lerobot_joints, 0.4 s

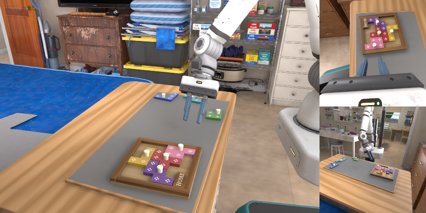R joints -1 17 130 59 37 52, 482 127 96, 16 52 -84, 98 -20 6, 30. Torso joints 391. Camera 475 838 462, 13 -90 -42, -99 -15 0
{"j1.pos": -1.4, "j2.pos": 17.1, "j3.pos": 129.9, "j4.pos": 59.0, "j5.pos": 37.3, "j6.pos": 52.4, "grip.pos": 28, "t1.pos": 391.0}

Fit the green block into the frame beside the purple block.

{"j1.pos": 12.2, "j2.pos": 13.2, "j3.pos": 134.5, "j4.pos": 51.1, "j5.pos": 41.9, "j6.pos": 46.0, "grip.pos": 28, "t1.pos": 391.0}
